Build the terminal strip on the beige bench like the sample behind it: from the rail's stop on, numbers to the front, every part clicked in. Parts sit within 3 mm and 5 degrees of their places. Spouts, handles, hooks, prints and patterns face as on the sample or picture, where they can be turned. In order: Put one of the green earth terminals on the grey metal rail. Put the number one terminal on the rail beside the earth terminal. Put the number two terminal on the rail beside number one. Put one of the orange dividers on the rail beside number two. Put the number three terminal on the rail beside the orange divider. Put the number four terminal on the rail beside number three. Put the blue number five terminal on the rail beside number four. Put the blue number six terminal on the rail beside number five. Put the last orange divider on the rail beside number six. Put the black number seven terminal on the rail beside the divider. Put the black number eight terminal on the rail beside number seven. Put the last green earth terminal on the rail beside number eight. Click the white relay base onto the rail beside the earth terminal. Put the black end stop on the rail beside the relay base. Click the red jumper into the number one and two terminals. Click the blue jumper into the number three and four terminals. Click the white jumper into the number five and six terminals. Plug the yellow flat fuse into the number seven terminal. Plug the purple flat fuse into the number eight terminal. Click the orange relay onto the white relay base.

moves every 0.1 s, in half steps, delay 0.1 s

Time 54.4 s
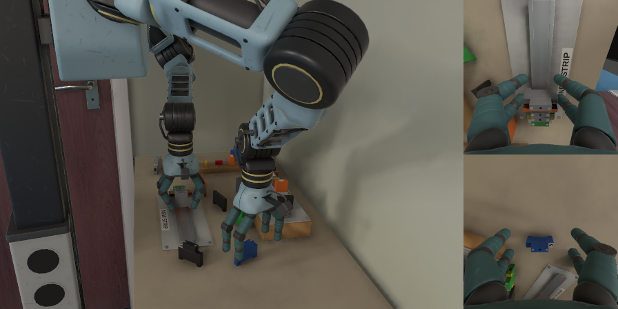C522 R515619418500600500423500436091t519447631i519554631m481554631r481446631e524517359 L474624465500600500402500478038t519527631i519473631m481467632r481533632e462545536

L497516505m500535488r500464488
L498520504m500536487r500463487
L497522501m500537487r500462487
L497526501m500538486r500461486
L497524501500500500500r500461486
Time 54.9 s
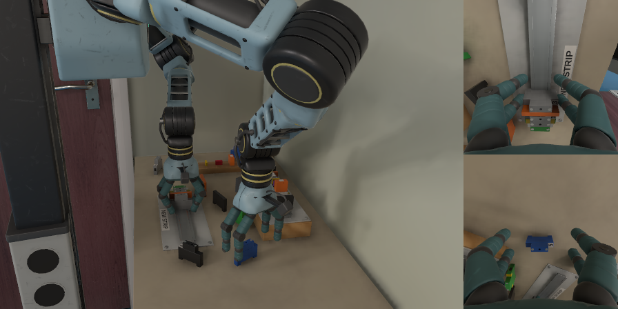C522 R515619418500600500423500436091t519447631i519554631m481554631r481446631e524517359 L473627466500600501402501478038t519527631i519473631m481467631r481533631e461546536

Lm500540485r500460485
Lm500541485r500460485
L499516502m500542484r500459484
Lm500543484r500458484
L499512502m500544483r500457483
L499504502
L499494502
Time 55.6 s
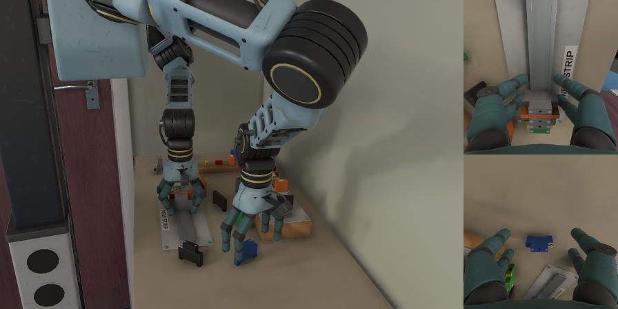C522 R515619418500600500423500436091t519447631i519554631m481554631r481446631e524517359 L473628466500600502402501478038t519527631i519473631m481466631r481533631e461546535

L499494502
hold
hold
Lt500503500i500497500m500541484r500459484
L498502499t500515500i500485500m500531490r500469490
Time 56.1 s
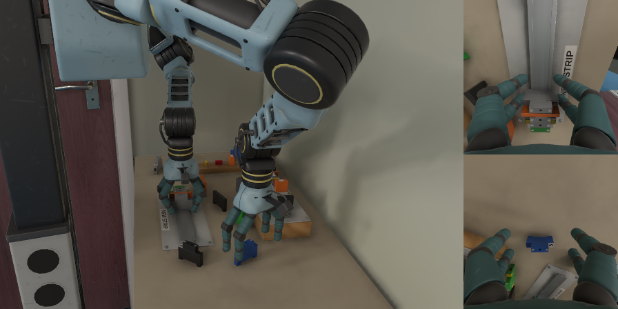C522 R515619418500600500423500436091t519447631i519554631m481554631r481446631e524517359 L474627466500600501402500478038t519527631i519473631m481467631r481533632e461546536

L498504499t500527500i500473500m500519497r500481497
L498502499i500476500m500515499r500485499
L497496501m500511500r500488500
L497482501m500508501r500492501
L498466504t500501500m500504501r500496501
